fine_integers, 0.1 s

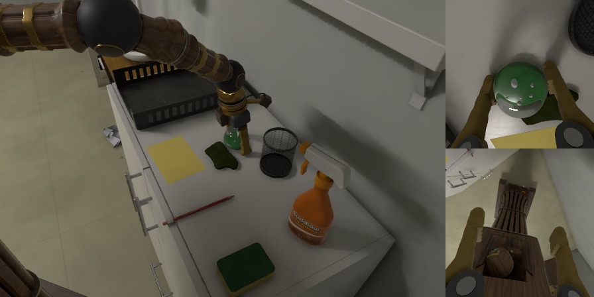R 365 12 399, 0 0 -100, 0 -100 0, 100. L 508 544 17, 12 12 -99, 71 -71 0, 70. Camera 658 -87 600, -21 69 -69, 95 31 2
36499,1192,39942,31382,7,-21,10000,50761,54420,1663,-28338,-11705,-2432,6981

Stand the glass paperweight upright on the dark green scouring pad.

36483,1186,39949,31392,9,-5,10000,50574,54115,2599,-28331,-11687,-2429,5494
